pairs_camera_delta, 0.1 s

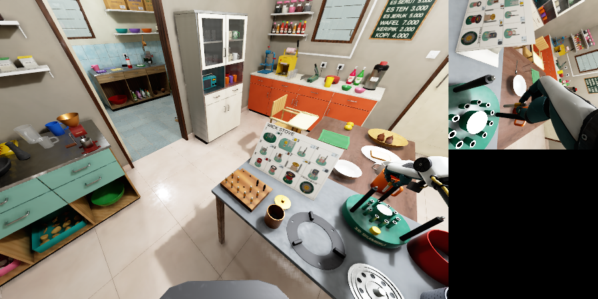R 690 132 614, 38 65 66, -23 -62 75, 1, tips 15 36 124, 16 57 126, 7 45 63, -10 43 56, -22 42 51. Base. Head -1 39. Camera 727, 0 -77 -63

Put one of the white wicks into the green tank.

position x=+22 y=+31 z=+15 rotation rx=+0.0 ry=+1.4 rz=+0.6 grip=-1 thumb thumb_x=+2 thumb_y=+13 thumb_z=-4 index index_x=+2 index_y=-12 index_z=-4 middle middle_x=+0 middle_y=+0 middle_z=+0 ring ring_x=+0 ring_y=+0 ring_z=+0 little little_x=+1 little_y=-1 little_z=+1 | base forward=+0 left=+0 turn_left=+0.0
